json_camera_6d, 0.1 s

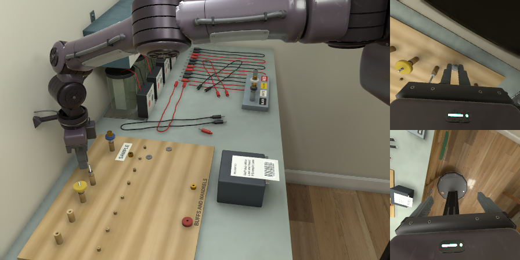R 456 -234 884, -1 82 58, 95 -17 25, 110. L -291 81 901, -1 82 58, -24 -56 79, 16. Base. Camera 635, 1 -82 -58
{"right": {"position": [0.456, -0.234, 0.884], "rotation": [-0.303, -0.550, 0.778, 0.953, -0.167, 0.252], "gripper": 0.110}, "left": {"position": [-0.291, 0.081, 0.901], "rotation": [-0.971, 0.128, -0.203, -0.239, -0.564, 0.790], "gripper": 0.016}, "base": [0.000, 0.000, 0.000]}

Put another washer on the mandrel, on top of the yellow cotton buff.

{"right": {"position": [0.457, -0.234, 0.884], "rotation": [-0.303, -0.552, 0.777, 0.953, -0.166, 0.253], "gripper": 0.110}, "left": {"position": [-0.286, 0.060, 0.864], "rotation": [-0.971, 0.130, -0.202, -0.240, -0.563, 0.791], "gripper": 0.000}, "base": [0.000, 0.000, 0.000]}
